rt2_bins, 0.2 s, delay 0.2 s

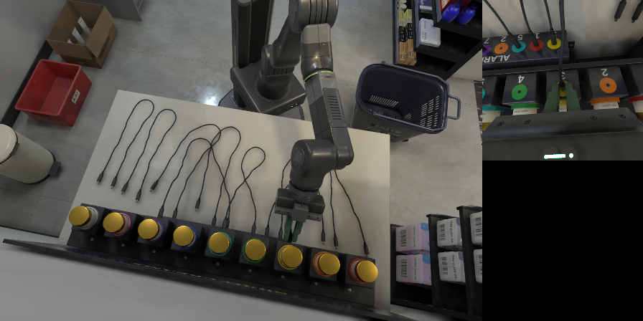R 665 -346 150, 55 -44 -71, 62 78 0, 11. Base. Camera 661 -495 882, -30 17 -94, 47 88 1

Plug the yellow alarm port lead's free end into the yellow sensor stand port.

0 127 129 129 128 128 128 194 128 128 128
